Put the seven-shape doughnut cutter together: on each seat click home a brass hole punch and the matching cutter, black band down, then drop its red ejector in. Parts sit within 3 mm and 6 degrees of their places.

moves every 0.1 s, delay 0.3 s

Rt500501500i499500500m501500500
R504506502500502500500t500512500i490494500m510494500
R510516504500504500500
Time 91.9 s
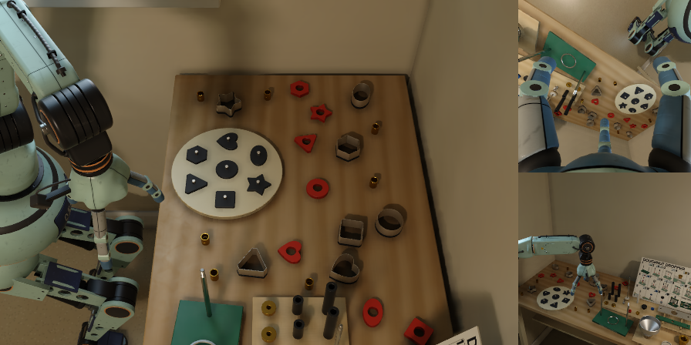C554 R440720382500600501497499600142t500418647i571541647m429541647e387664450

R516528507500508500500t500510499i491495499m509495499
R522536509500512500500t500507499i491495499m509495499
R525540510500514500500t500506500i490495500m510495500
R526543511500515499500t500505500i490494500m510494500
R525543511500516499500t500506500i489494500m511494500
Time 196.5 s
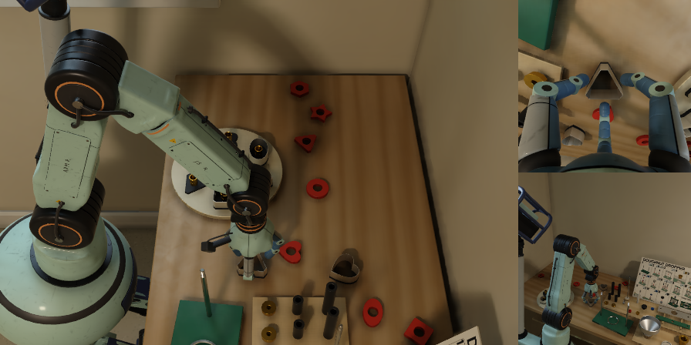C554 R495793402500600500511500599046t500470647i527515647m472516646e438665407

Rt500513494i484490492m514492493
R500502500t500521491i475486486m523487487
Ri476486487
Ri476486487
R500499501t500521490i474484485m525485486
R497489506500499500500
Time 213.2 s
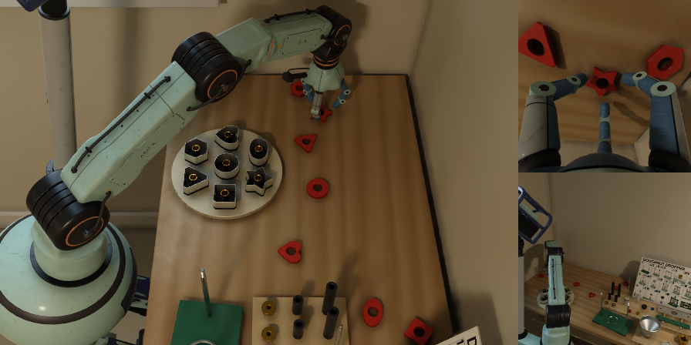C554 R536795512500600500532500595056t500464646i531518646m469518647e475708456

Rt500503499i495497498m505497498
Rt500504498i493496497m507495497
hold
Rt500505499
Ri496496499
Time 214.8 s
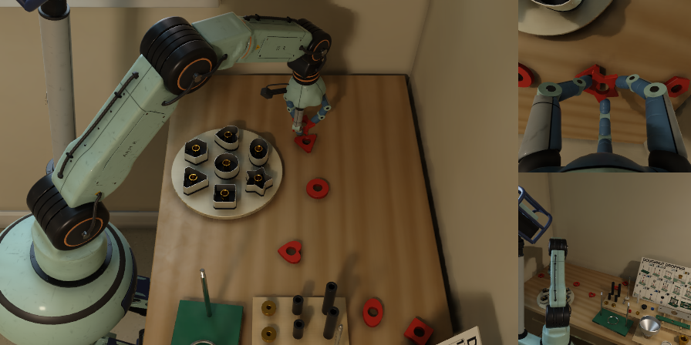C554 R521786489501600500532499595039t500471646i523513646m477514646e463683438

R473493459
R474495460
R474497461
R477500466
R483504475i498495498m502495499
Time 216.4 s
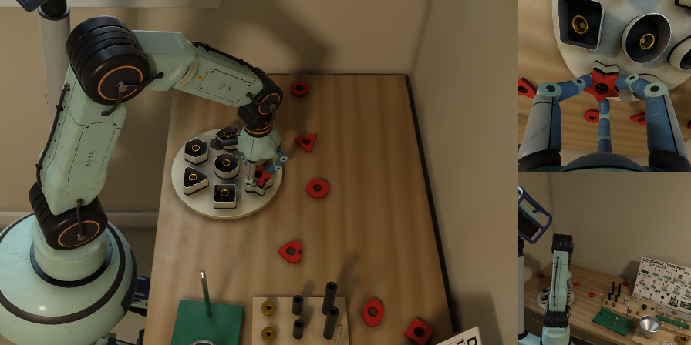C554 R498786454499600498532502595039t500470646i523513645m477513646e444668418

R499503500
R499503500
hold
hold
R499502500t500504499i499498500m500498500
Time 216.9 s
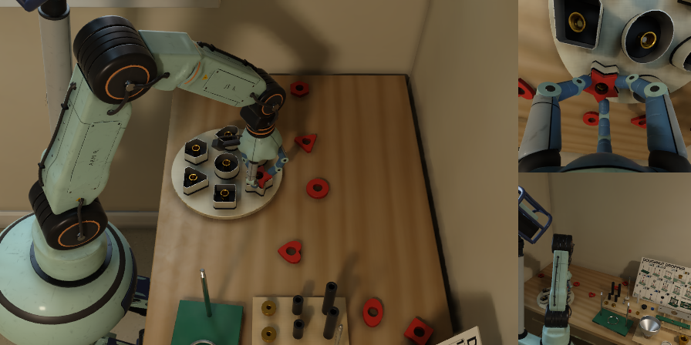C554 R498787455498600498532503595039t500470647i523512645m477512645e445668418

R499501500t500501500i500500501m501500500
Rt500498500i502501500m498501500
R500499500t500496500i504502500m496502500
R504491500
R511483499t500500499i502501500m498501500
R526484499500500499500t500493500i508505501m492505501
R540490499i508506501m492506501
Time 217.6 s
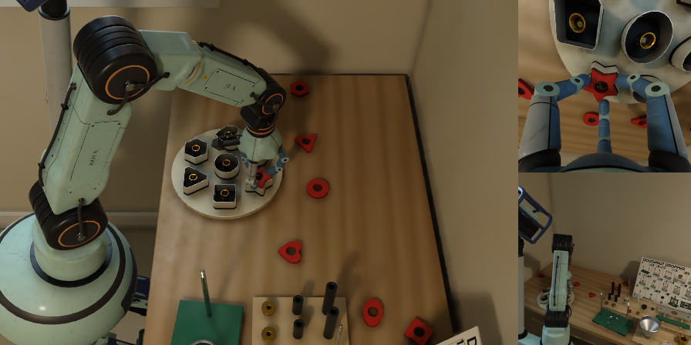C554 R498786455497600498532503595047t500466647i526514646m474514645e445668418

R548497499501500499500m493505501
R548503499501501498500i504503500
R543507499501501498500
R538511500m499501500
R527514500
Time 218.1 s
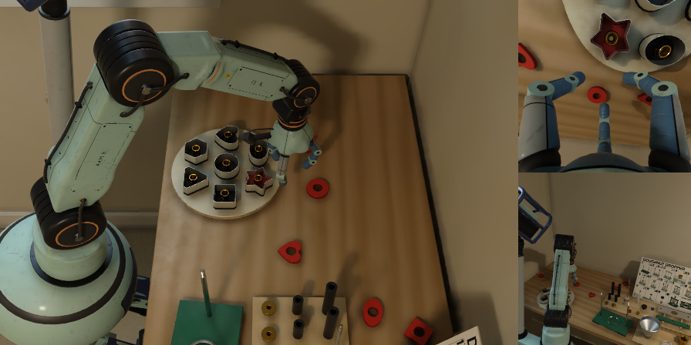C554 R519781454498600499532502595064t500459647i534520647m466519646e454673421

R515514500501500498500
R506508499
R501502500500500499500
R500500500
hold
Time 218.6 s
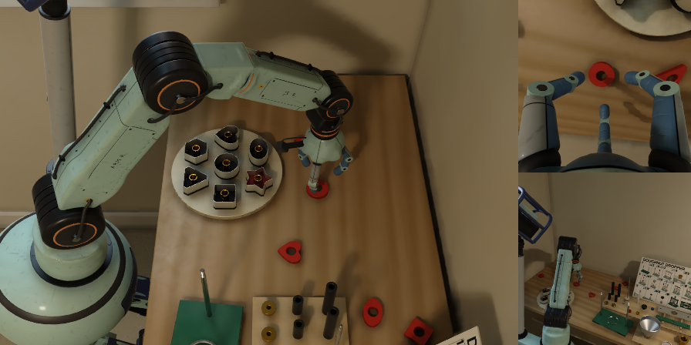C554 R532787454500600500532500595066t500459647i536520646m465520646e464680423

hold
R499503499
R499506498
R499510497
R499514497
R499516499
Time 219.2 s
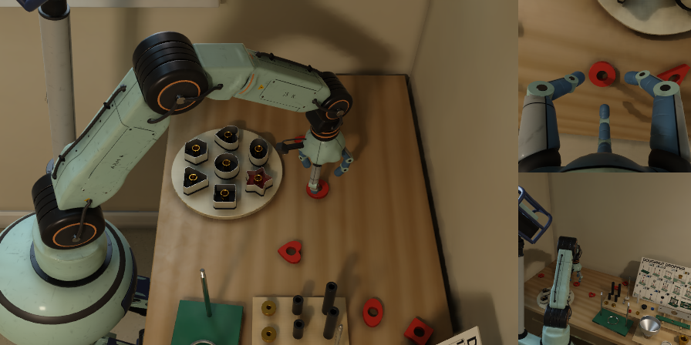C554 R532788454501600500532500595066t500459647i536520646m465520646e464680423

R499517500t500506500i495497500m505497500
R500515500t500513500i490494500m510494500
R500511500t500513500i490494500m510494500
R500506500t500502499i498499500m502499500
Rt500504498i495497498m505497498
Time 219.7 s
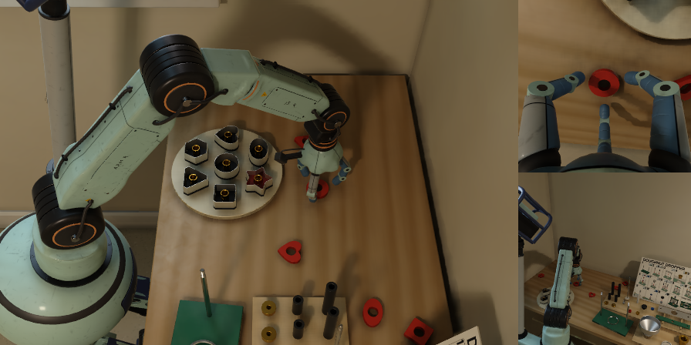C554 R531796453500600500532500595060t500462647i533519646m467519646e467683424

Rt500506497i493496497m508496497
Rt500506498i493496498
Ri493496499m507496498
Rt500505499
R499501500
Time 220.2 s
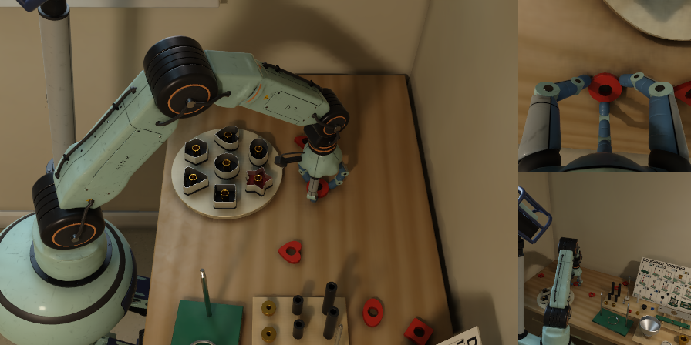C554 R532798453500600500532500595048t500469646i528516646m472516646e468683425

R495493501
R489482502
R477474505
R465473508
R458476509
R454479509
R454482510
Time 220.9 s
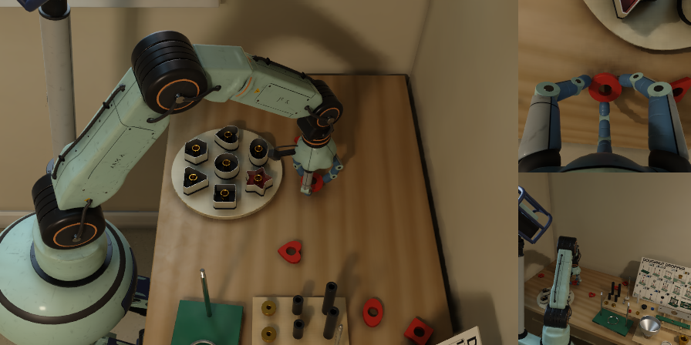C554 R524790455501600500532500595048t500469646i528516646m472516646e458675422

R453484511500499501500
R451487511
R452491510
R456500509
R462509509
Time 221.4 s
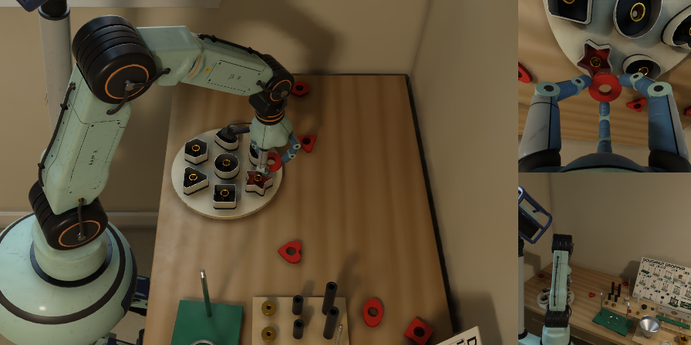C554 R499779460501600500532500595048t500469646i528516646m472516646e440666416

R475516506
R488517503
R496511501
hold
hold
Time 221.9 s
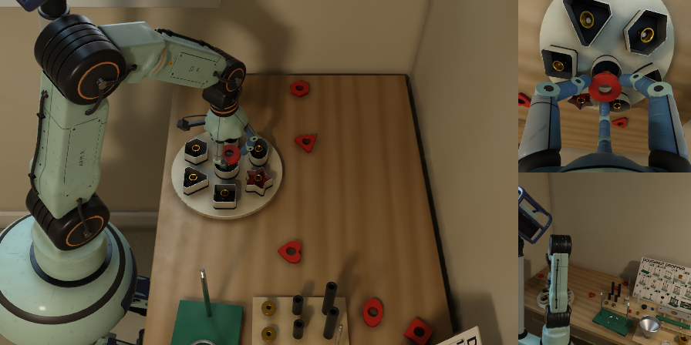C554 R479783464501600499532500595048t500469646i528516646m472516646e435664415

R500500500
R500501500
R500503500
R500505500
R500507500
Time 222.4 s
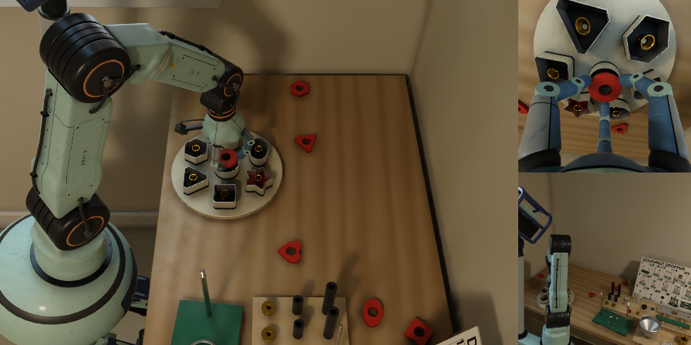C554 R479785464501600500532500595048t500469646i528516646m472516646e435664415

R500506499
R500504500
R500503500
hold
hold
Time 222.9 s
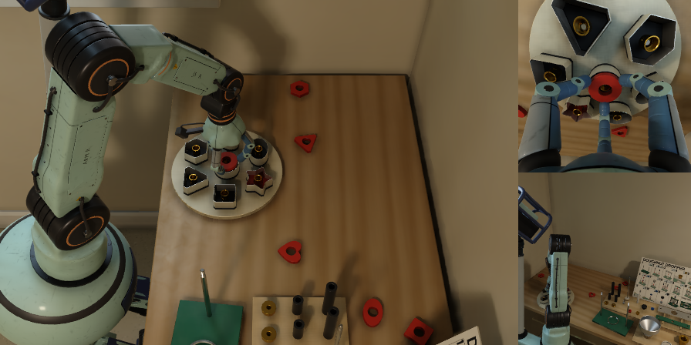C554 R479787464500600500532500595048t500469646i528516646m472516646e437665417

hold
R500499500t500502500i496498499m503498499
R500498500t500499500i499500500m501500500
Rt500498500i502501500m498501500
R502498500t500496500i504502500m496502500
R508492497t500496500i504502500m496502500
R517486492500502500500t500496500i504502500m496502500
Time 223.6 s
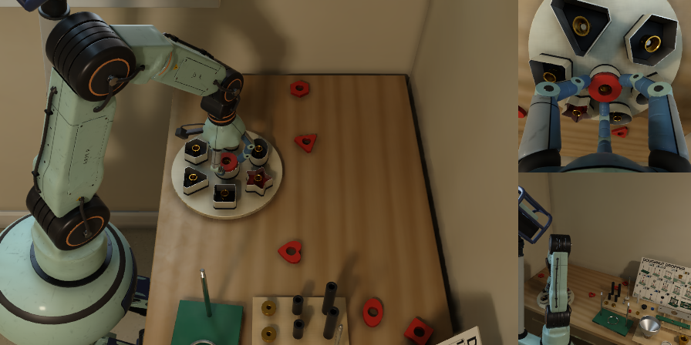C554 R479787464501600500532500595050t500468646i529516647m471516646e437665417

R529486483500505500500t500495500i504503500m496503500
R541490476500507500500t500496500
R545495473500509500500t500497500
R546497470500510500500
R545498469499510499500
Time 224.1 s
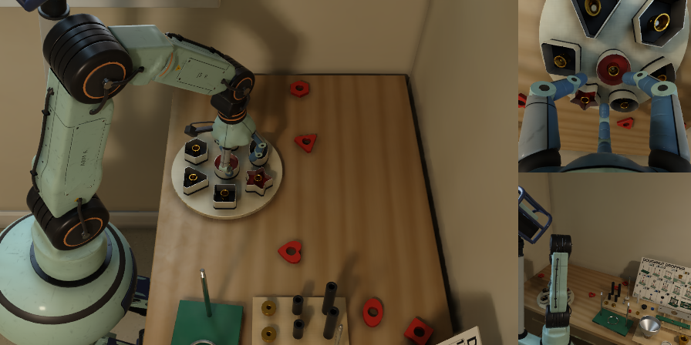C554 R489782459500600500536500593063t500461646i534520647m466519646e438665415

R544498468499511499500
R544499466499512499500
R542500465499512500500
R541500465499511499500
R540501464499512499500
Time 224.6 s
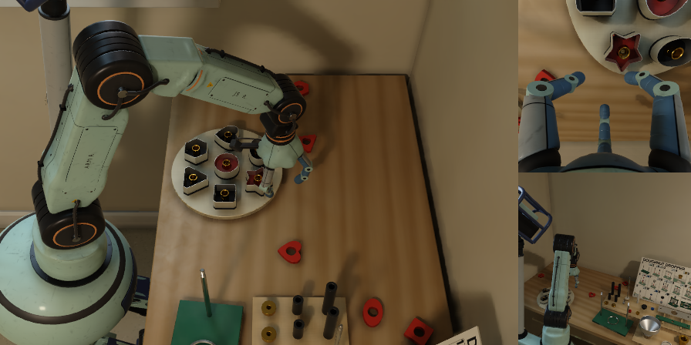C554 R514780442500600501554500584066t500459646i535521647m465520646e449669415

R539501463499512499500
R539502462500512499500
R538502461500512499500
R537502460499512500500
R536502460499512500500
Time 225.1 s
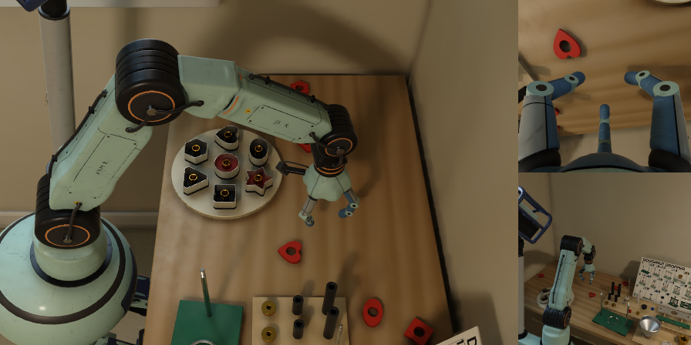C554 R536780422500600500571500570066t500459646i535521647m465520646e462677411

R535503459499511499500
R534503458500510499500
R533503457500510499500
R532504456499510499500
R529506457499509499500
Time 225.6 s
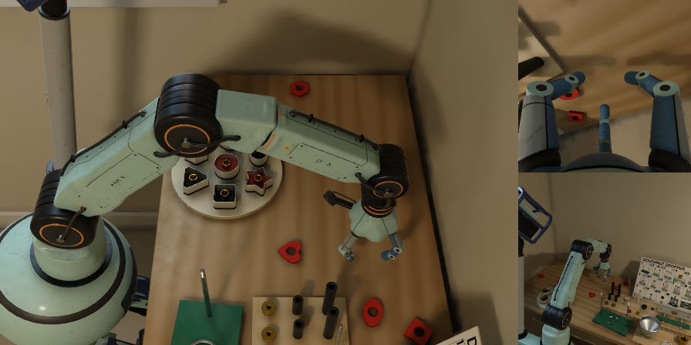C554 R556781400499600500585500553066t500459646i535521647m465520646e477690403

R527507458499506499500
R523507461500503499500
R517509470
R511510480
R505506490499500500500
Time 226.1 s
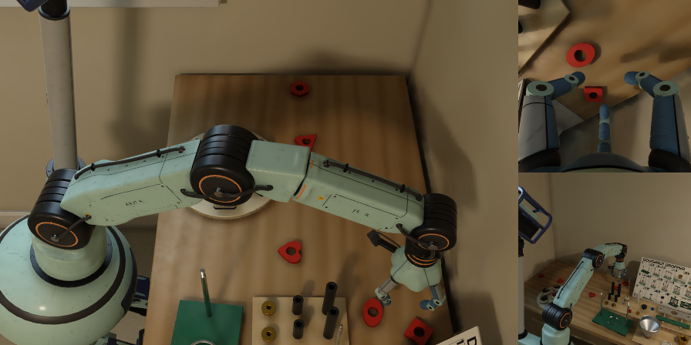C554 R573784376500600500592500539066t500459646i535521647m465520646e490710392

hold
hold
hold
R501509499
R501518497
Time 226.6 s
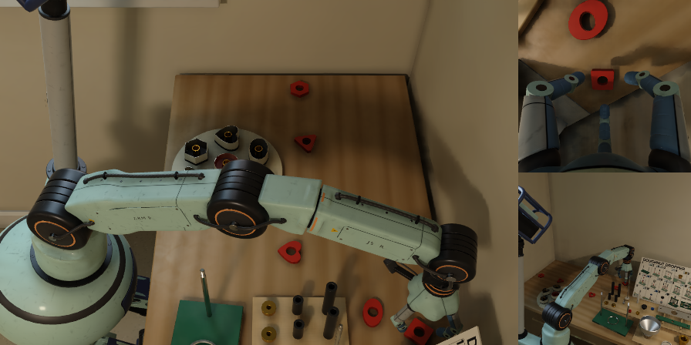C554 R577787369500600500592500539066t500459646i535521647m465520646e493717389

R500521497
R500518498t500506500i495497500m505497500
R500515499t500512500i490494500m510494500
R500510500t500512500i490494500m510494500
R500505500t500501500i498499500m501499500
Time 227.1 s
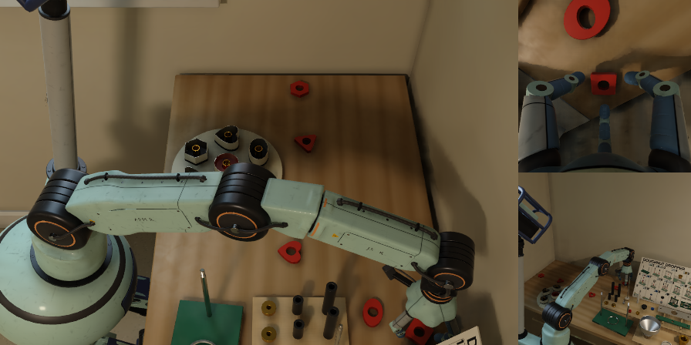C554 R577794368500600500592500539065t500459646i535521647m465520646e494719388

Rt500503498i494497498m505497498
Rt500505498i492496498m507496498
hold
Rt500506499i492496498m507497498
hold
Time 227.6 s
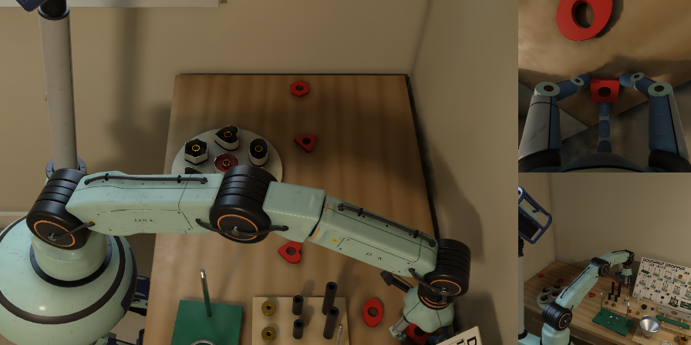C554 R577798368500600500592500539049t500468646i529517646m472516646e494720388

R499501501
R496494507i492495498
R490485515500498500500
R481481527500496500500
R472484537500494500500
R468488541500492500500
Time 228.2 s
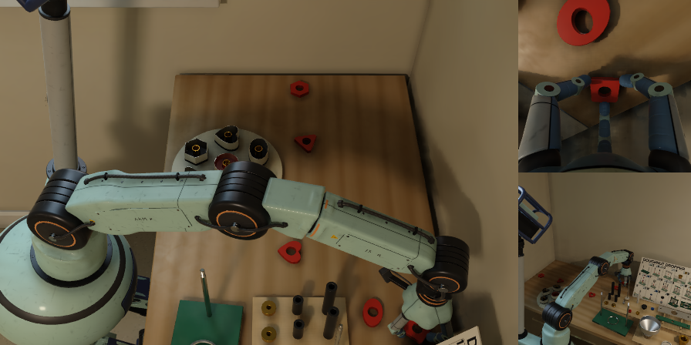C554 R575795371500600500592500540048t500469646i528517646m472516646e492714390

R465490541500491500500
R463491540500490501500
R463492539500490501500
R462493537500490501500
R460493537500490501500
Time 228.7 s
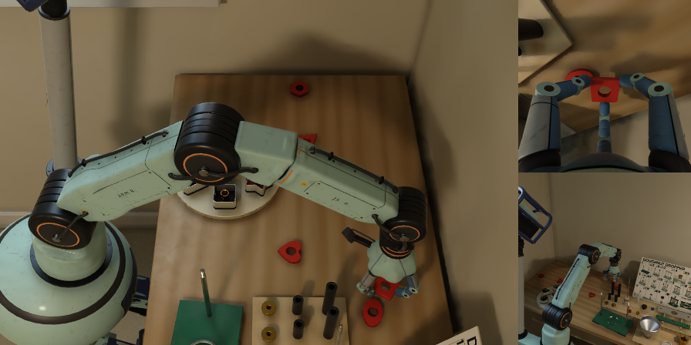C554 R557788392501600499585499553048t500469646i528517646m472516646e477690401

R459493536501490501500
R459494534501490501500
R457495533500489501500
R457496532500490501500
R456496531501490501500
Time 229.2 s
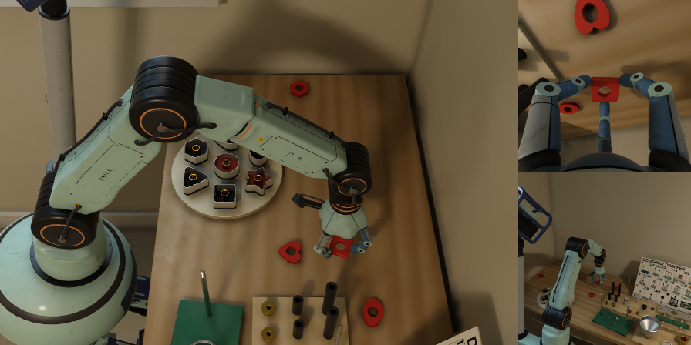C554 R535785412501600500573499569048t500469646i528517646m472516646e460676409

R455496529501490501500
R454496528500491501500
R454496527500491501500
R452498526501491501500
R453499523501492501500
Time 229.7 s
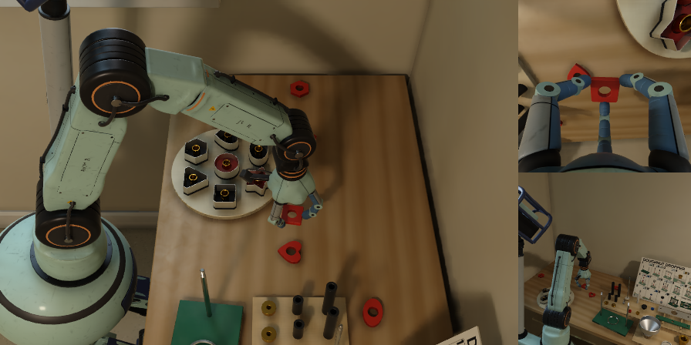C554 R510782429502600499558500581048t500469646i528517646m472516646e443666411

R454500521500494502500
R458502518501497502500i493494498
R467505513501499501500
R478507508
R490505504
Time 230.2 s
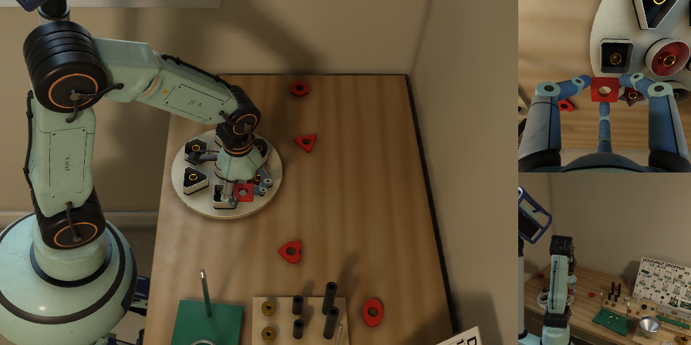C554 R484782441501600500547500588048t500469646i528516646m472516646e428662408

hold
R500500500
hold
hold
R500503500
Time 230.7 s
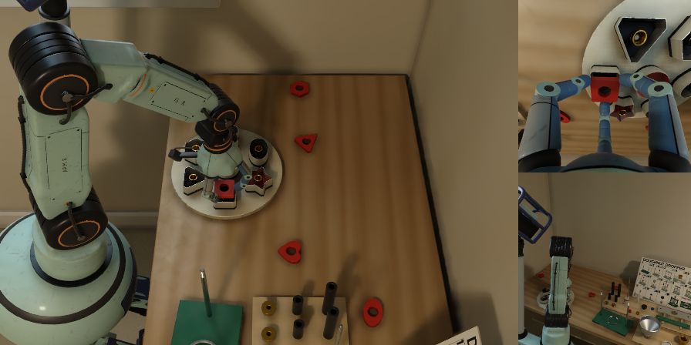C554 R478784443500600500547500588048t500469646i529516646m473516646e426661407

R500506500
R500507500
R500506500
R500504500
R500502500
R500501500
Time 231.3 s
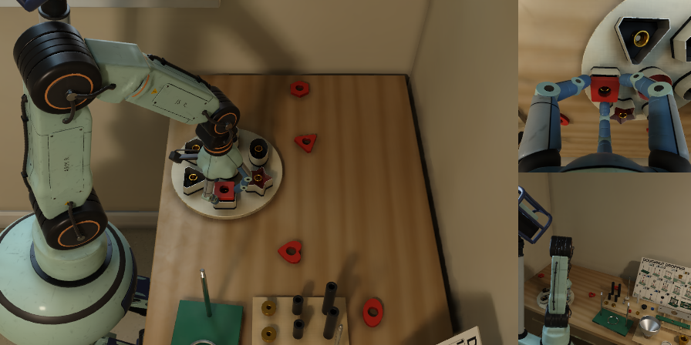C554 R478787443500600500547500588048t500469646i529516646m473516646e428662408

hold
hold
R500499500t500504499i494497499m505498499
R500498500t500501500i498499500m502499500
R500498500500501500500t500499500i501500500m499500500
R501498500t500497500i503501500m497501500
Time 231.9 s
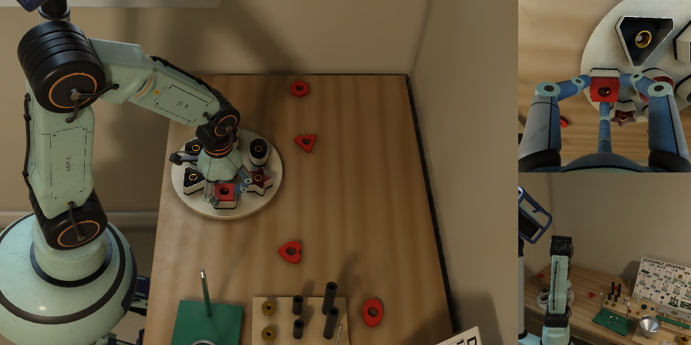C554 R478787443500600500547500588048t500469646i529516647m473516646e428662408

R507491498500502500500t500495500i504502500m496503500
R515484495500504500500t500498500i501501500m498501500
R528484489500511500500t500497500i501501500m497502500
R540487484500519500500
R546490480500523500500t500498500i501501500
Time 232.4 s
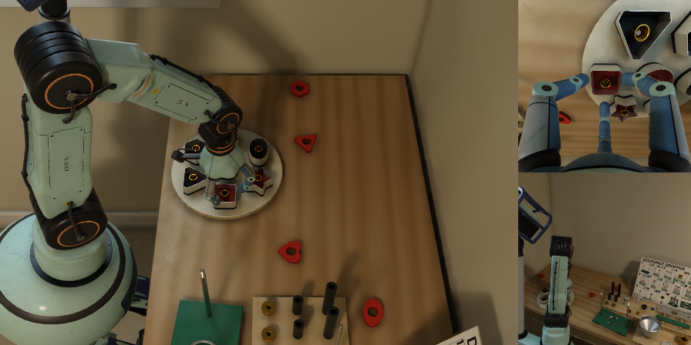C554 R481783442500600500551500586057t500464647i532518647m469518646e427662407

R546493477499525500500
R545495474499528499500
R544495473500529499500
R543496471500529499500
R541497470499529499500
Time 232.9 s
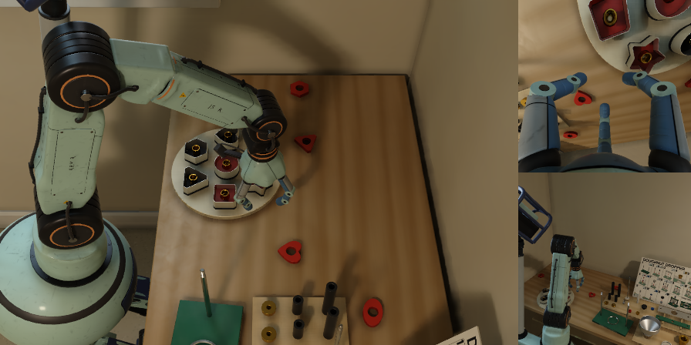C554 R505778431500600500583500556060t500462647i533519647m467519646e437664410

R539498469499529500500
R538499467499529500500
R537500465499530499500
R536501464500530499500
R534502462500528499500
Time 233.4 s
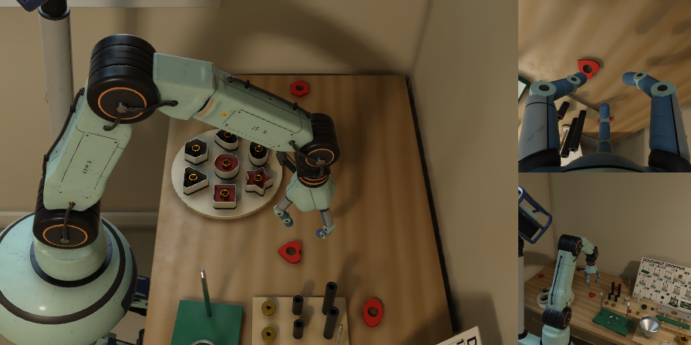C554 R528776414499600500600501503060t500462647i533519647m467519646e453671409

R533504461499526499500
R531506460499525499500
R529508459499523499500
R524512461499518499500
R519516466500512499500
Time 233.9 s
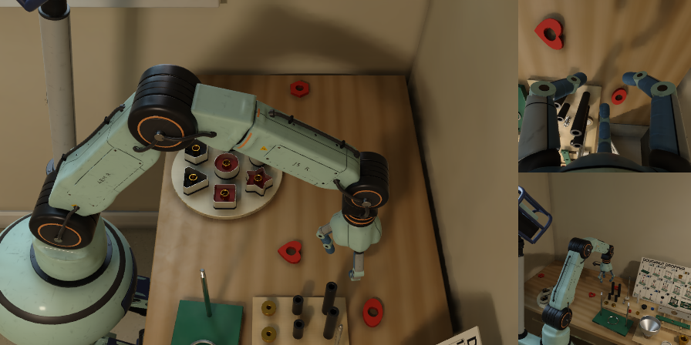C554 R547778393499600500588501452060t500462647i533519647m467519646e468681402

R513519477500506499500
R507518487
R502511495
hold
hold
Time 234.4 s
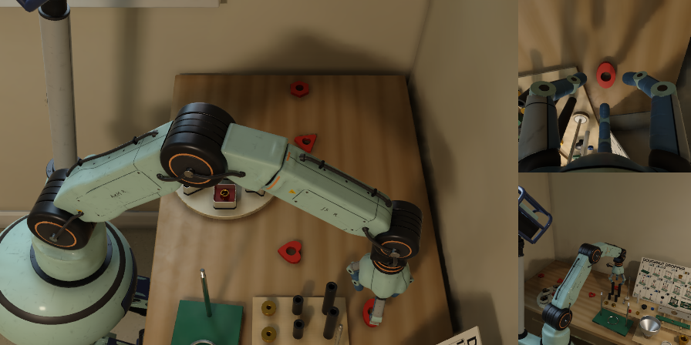C554 R556786377500600500576501435060t500462647i533519647m467519646e477691395

hold
R499503499
R499506497
R499510496
R500513497
R500516499
